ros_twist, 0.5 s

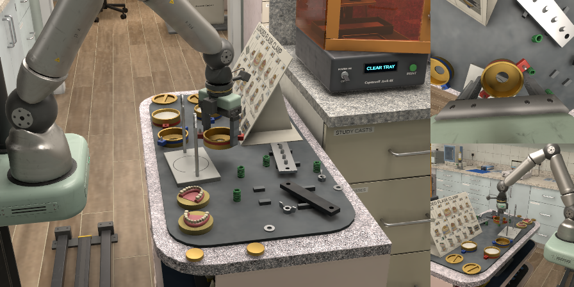R 490 58 92, 0 0 -100, 59 -81 0, 87. Base. Camera 283 -1300 741, 13 89 -44, 99 -15 -3

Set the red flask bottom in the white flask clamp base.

twist: {linear: {x: -0.134, y: -0.013, z: -0.038}, angular: {x: -0.01, y: 0.00, z: 0.61}}
gripper: {position: 0.079}
cmd_vel: {linear: {x: 0.000, y: 0.000}, angular: {z: 0.000}}
